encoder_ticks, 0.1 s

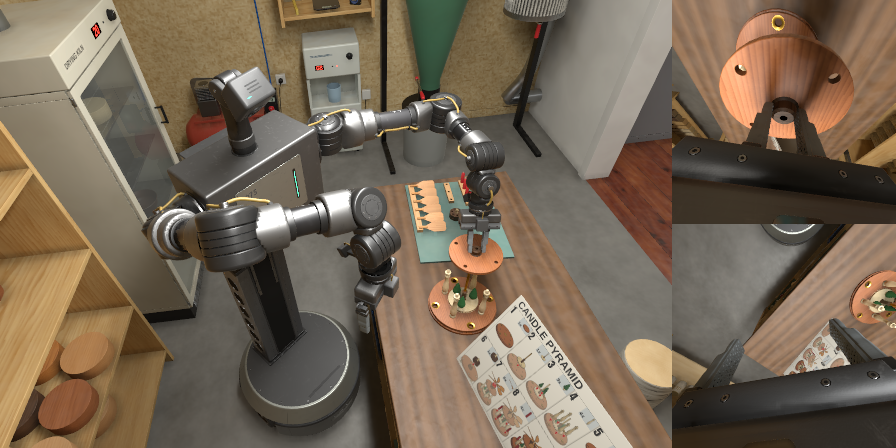R joints 124 4 -110 89 -73 34 160, 520 -44 421, 0 0 -100, -26 97 0, 110. L joints 84 64 -87 100 -69 2 75, 534 407 235, 22 -26 -94, 77 64 1, 29. Torso joints 838. Base. Camera 867 -446 1219, -53 47 -71, 72 69 -8
3455,2089,792,3061,1222,2434,3865,110,3003,2778,1057,3181,1267,2068,2901,29,838,0,0,2048

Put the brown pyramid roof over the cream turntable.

3453,2088,791,3061,1223,2432,3866,110,3006,2721,1045,3188,1278,2044,2958,0,839,0,0,2048
